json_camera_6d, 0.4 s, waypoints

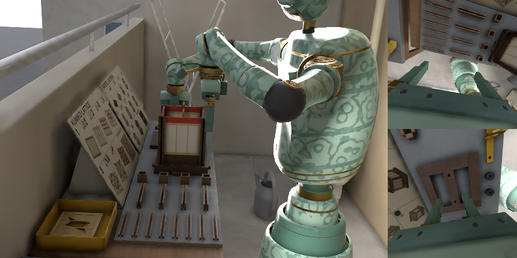R -81 -31 1889, -5 95 30, 100 5 1, 46. L 40 -23 1292, -4 95 31, -1 -31 95, 110. Base. Camera 1415, 4 -95 -31
{"right": {"position": [-0.081, -0.031, 1.889], "rotation": [0.001, -0.301, 0.954, 0.999, 0.048, 0.014], "gripper": 0.046}, "left": {"position": [0.040, -0.023, 1.292], "rotation": [-0.999, -0.037, -0.020, -0.008, -0.309, 0.951], "gripper": 0.110}, "base": [0.000, 0.000, 0.000]}

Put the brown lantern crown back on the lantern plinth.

{"right": {"position": [-0.083, 0.037, 1.911], "rotation": [0.001, -0.308, 0.951, 0.999, 0.048, 0.014], "gripper": 0.046}, "left": {"position": [0.040, -0.023, 1.292], "rotation": [-0.999, -0.036, -0.020, -0.008, -0.309, 0.951], "gripper": 0.110}, "base": [0.000, 0.000, 0.000]}
